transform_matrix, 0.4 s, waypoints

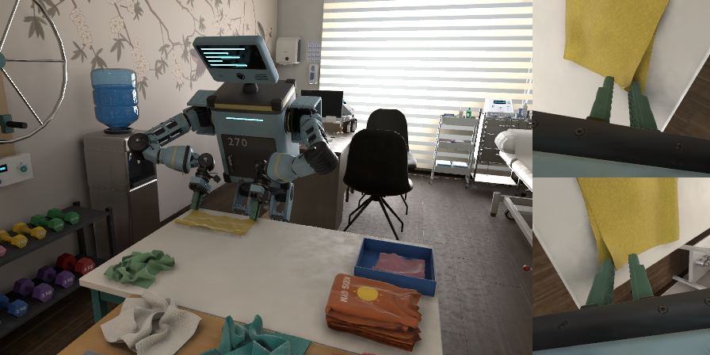R 333 -153 826, 57 1 -82, 82 -2 57, 20. L 336 122 825, 57 -1 -82, -82 0 -57, 20. Base. Camera 1678 662 1420, -90 -33 -28, -35 94 2
right matrix: 0.012 0.818 0.575 0.333 1.000 -0.023 0.013 -0.153 0.024 0.575 -0.818 0.826; gripper: 0.020
left matrix: -0.004 -0.820 0.572 0.336 -1.000 -0.001 -0.007 0.122 0.006 -0.572 -0.820 0.825; gripper: 0.020
base: 0.000 0.000 0.000

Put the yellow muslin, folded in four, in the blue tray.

right matrix: 0.015 0.895 0.446 0.311 1.000 -0.023 0.012 -0.152 0.021 0.445 -0.895 0.827
left matrix: -0.001 -0.897 0.442 0.315 -1.000 0.000 -0.003 0.122 0.003 -0.442 -0.897 0.826
